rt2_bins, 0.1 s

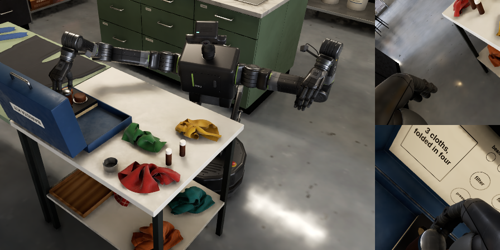R 596 -526 142, 0 1 -100, 98 -22 0, 34, tips 13 22 124, 24 72 126, 6 69 125, -10 43 56, -22 42 51. L 419 467 204, 0 0 -100, -90 43 0, 96, tips 15 12 123, 21 -106 124, 4 -106 125, -13 -107 122, -28 -104 102. Base. Camera 1781 335 1044, -77 -20 -61, -28 96 3

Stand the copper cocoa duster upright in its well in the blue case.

0 121 111 128 128 128 121 203 128 128 128 128 128 128 128 128 128 128 128 128 128 128 128 128 128 128 128 128 128 0 128 128 128 128 128 128 128 128 128 128 128 128 128 128 128 128 128 128
